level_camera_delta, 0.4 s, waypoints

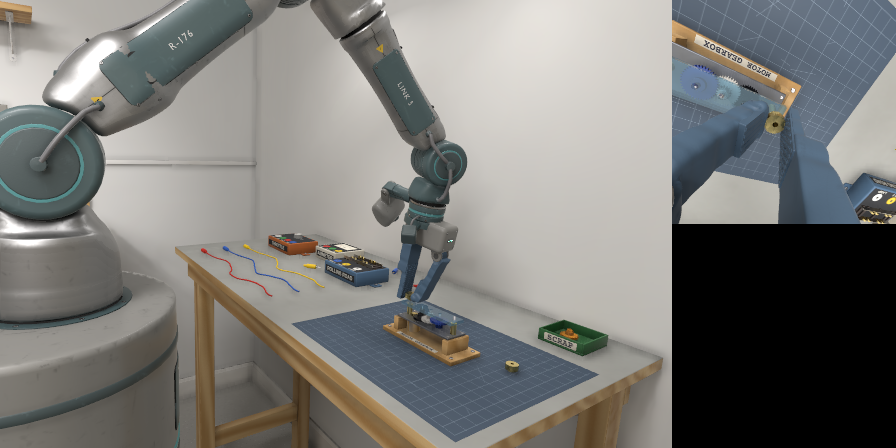R 143 268 823, -13 98 13, -69 -18 70, 17. Base. Camera 344, 1 17 98, 100 -4 0

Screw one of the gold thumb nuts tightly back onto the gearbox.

R508500502499615501483 B500500500
